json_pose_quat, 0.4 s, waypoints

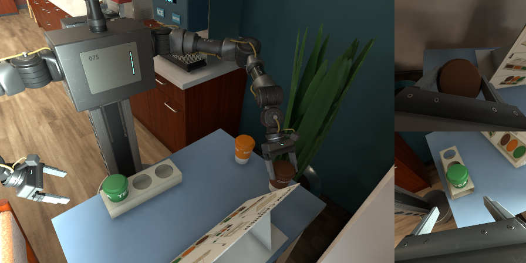R 398 -318 186, 11 66 -74, 99 -16 0, 105. L 756 351 141, 62 -16 -77, -24 -97 0, 89. Base. Camera 1032 -263 819, -61 46 -64, 59 81 2
{"right": {"position": [0.398, -0.318, 0.186], "rotation": [0.232, -0.711, -0.605, -0.272], "gripper": 0.105}, "left": {"position": [0.756, 0.351, 0.141], "rotation": [0.042, 0.933, -0.116, 0.339], "gripper": 0.089}, "base": [0.000, 0.000, 0.000]}

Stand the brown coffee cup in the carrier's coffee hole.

{"right": {"position": [0.397, -0.318, 0.186]}, "left": {"position": [0.638, 0.229, 0.179], "rotation": [0.115, 0.883, -0.324, 0.321], "gripper": 0.088}}
